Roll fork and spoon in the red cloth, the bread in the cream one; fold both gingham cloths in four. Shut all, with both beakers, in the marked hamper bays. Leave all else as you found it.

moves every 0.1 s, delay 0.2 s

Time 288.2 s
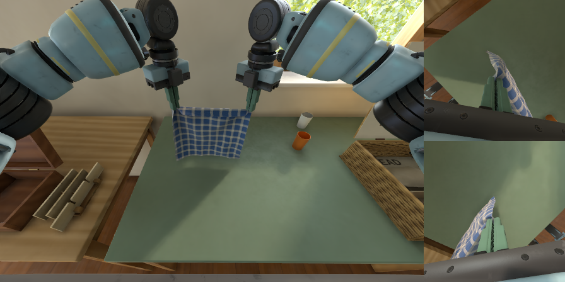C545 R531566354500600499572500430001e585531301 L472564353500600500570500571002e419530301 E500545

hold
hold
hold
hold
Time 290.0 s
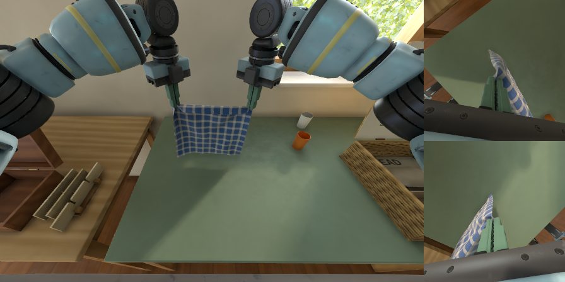C545 R531565354500600499571500430001e584531301 L473563354500600500570500571002e420530301 E500545

R500500478497500500500e512493495 L500500478496500500500e489495496
R500501476496500500500 L500500476497500500500
R500501475496500500500 L501501476497500500500
R500501475496500500500 L500501476496500500500
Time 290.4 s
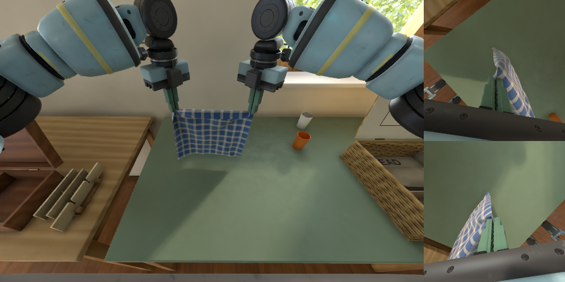C545 R531565347500600497571498430001e589528300 L472564347500600497570502571002e416528300 E500545

R500501476496500500500 L500501476496500500500
R500501476496501500500e505502500 L500501476496500500500e489487492
R500500476497501499500e510487492 L500501475496501500500e491486493
R500500475497500500500e510485492 L500500476496500500500e491496495
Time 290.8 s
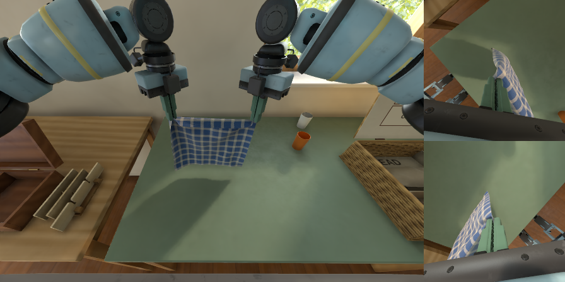C545 R531565337500600492571494430001e593530298 L472564337500600493570505571002e411529298 E500545

R499499475497500500500 L501500475496500500500e492501497
R500502476496500500500 L500501476497500500500e490501496
R500501477496500500500 L500501477497500500500e491500496
R499500476497500500500 L501500477496500499500e493500497
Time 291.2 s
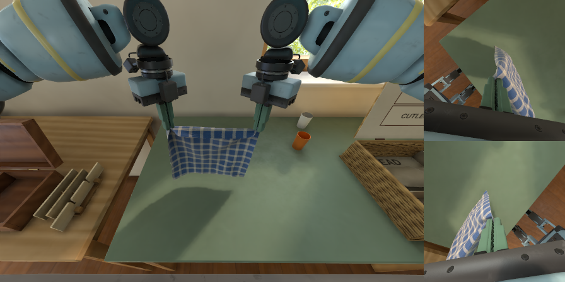C545 R531565326500599487571491430001e598526295 L473564326499599487570510570002e407525296 E500545

R500501476497500500500 L501502476496500500500e493501497
R500500480497500500500 L500501480497500500500
R500501486497501500500 L500501486
R500500492 L500499493498500500500
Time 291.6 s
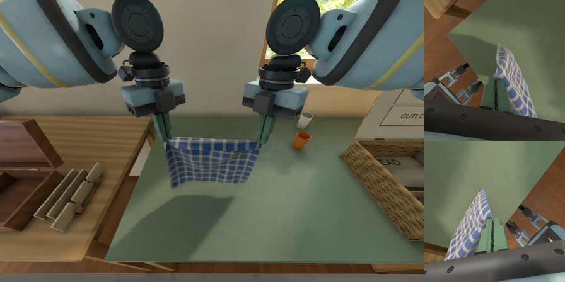C545 R531566316500599483571488430001e601526294 L473565316500598483570512570002e404526294 E500545

R500500498
hold
hold
hold
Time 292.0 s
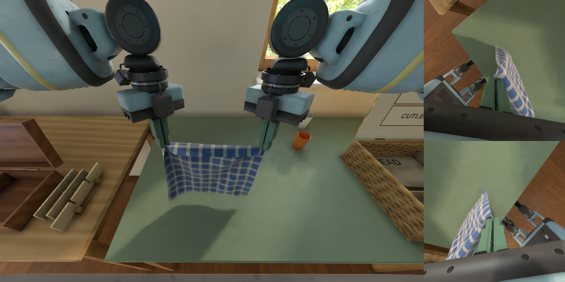C545 R531566312500598481570486430001e602526293 L473565312500598480570514570002e403526294 E500545

hold
hold
hold
R500504500 L500505500
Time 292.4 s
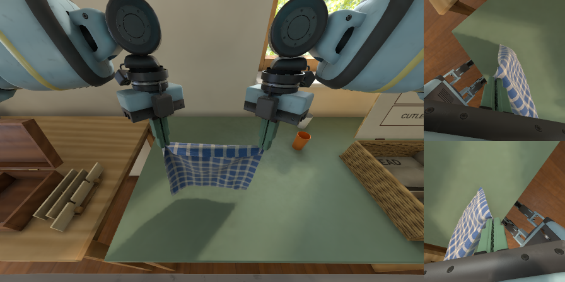C545 R531566312500598480570486430001e602526293 L473565312500598480570514570002e403526294 E500545

R500509501500499500500 L500510501
R500515502 L500515502500501500500
R500518504 L500517503
R500518506 L500518506
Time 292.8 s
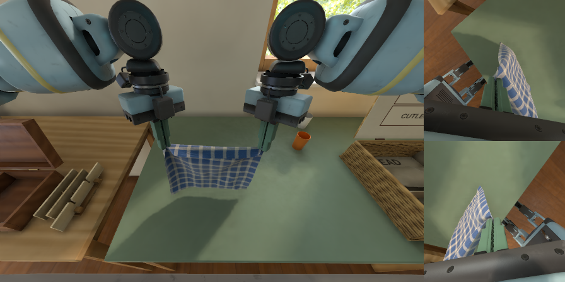C545 R531568312500598481571486431001e602527294 L473567312500598480570514570002e402527294 E500545

R500516509 L500517508501500499500
R500515511501499500500 L500515511
R500514513 L500514513501500500500e502505502
R500514514502500500500 L500514514502500500500e503503502
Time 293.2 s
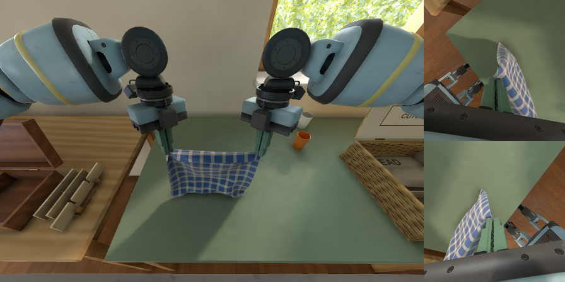C545 R531574314500598480571486431001e602532295 L473573314500598480571514569002e402531295 E500545

R500513514 L500514514
R500514514 L500514514501500500500
R500514514501500500500 L500514514502500500500
R500514514502500500500 L500514514
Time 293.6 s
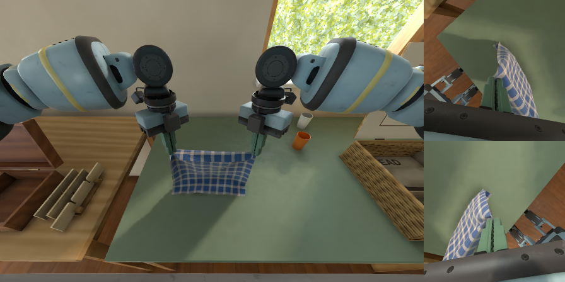C545 R531581320500598482571488431001e601535296 L473580319500598482571512569002e403534296 E500545

R500514513e497503502 L500514513
R500513514502500500500 L500514513501500501500
R500513514 L499513514502500501500
R500512515502501500500 L500512515502500500500
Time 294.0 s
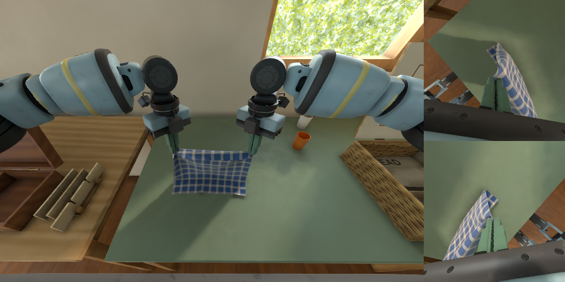C545 R531587326500599484571489431001e599537297 L473586326501599484571511570002e405537297 E500545

R500512516 L500513515502500500500
R500512516501500500500 L500512516502500500500e505502502
R500512515502500500500 L500511516502500500500
R500511515502500500500 L500511516502500500500
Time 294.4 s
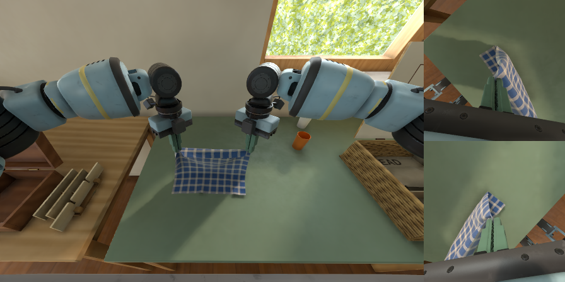C545 R531592333500599486571490430001e597540298 L473592332500599486571510570002e407540299 E500545

R500512516502500500500 L499512515502500500500
R500512516502500500500 L499512516502500500500
R500512516502500500500 L500512516502500500500
R500512516502500500500 L500512516502500500500
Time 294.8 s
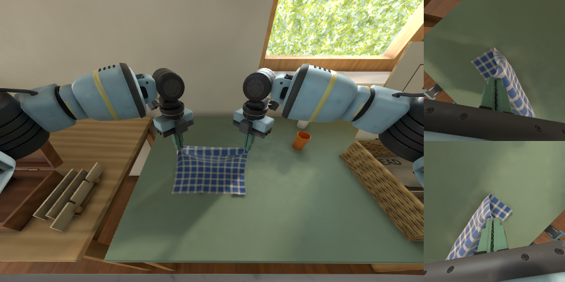C545 R531598339500599488571492430001e594542300 L473597339500599489571508570002e410542300 E500545

R500512515 L500512515502500500500
R500511516502500500500e493502502 L500512516502500500500
R500512516503500500500 L500512516502500500500
R500511516503500500500 L500511516503500500500
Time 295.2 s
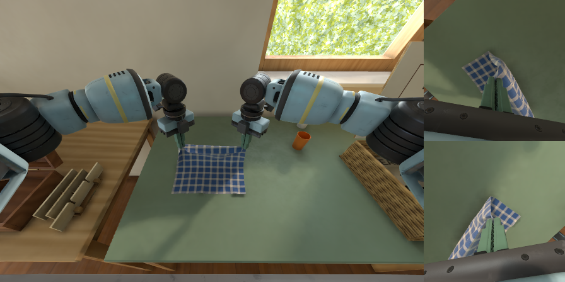C545 R531603346500600491571493430001e590545301 L473602346500600491571506570002e413545301 E500545

R500512516504500500500 L500511516504500500500
R500512516504501500500 L500512516504500500500
R500512515504501500500 L500512515504500500500
R500510513503500500500 L499510513503500500500e506501501
